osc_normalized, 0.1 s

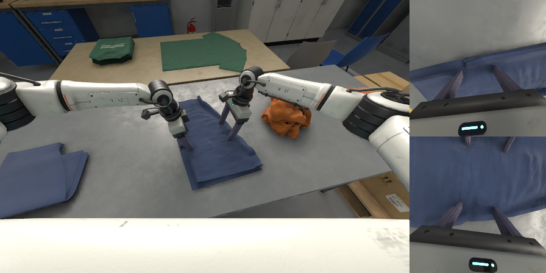R 533 -97 18, -6 20 -98, 96 27 0, 92. L 484 77 18, 6 -20 -98, 96 27 1, 91. Base. Head 0 55. Camera 141 0 522, 58 0 -82, 0 -100 0

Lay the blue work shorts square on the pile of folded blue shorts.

[0.000, 0.000, 0.000, 0.000, 0.004, -0.001, -0.44, -0.003, 0.000, -0.001, 0.000, 0.000, 0.000, -0.43, 0.000, 0.000, 0.000, 0.000, 0.000]
